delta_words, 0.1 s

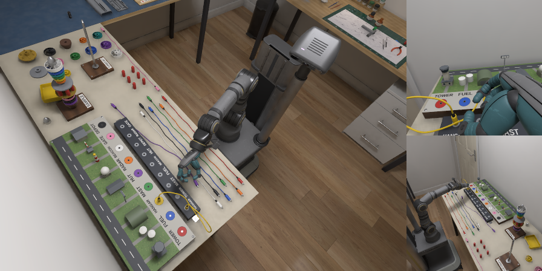R 68 859 348, 26 64 -73, -94 0 -33, 8, tips 15 24 90, 15 54 91, 6 36 62. Base. Camera 987, 11 84 53, 99 -13 0

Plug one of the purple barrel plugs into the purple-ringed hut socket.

R right 6 down 23 away 52 tipaway 5 ccw 3 tipleft 3 close 2t500500501i500500501m499500500 B500500500
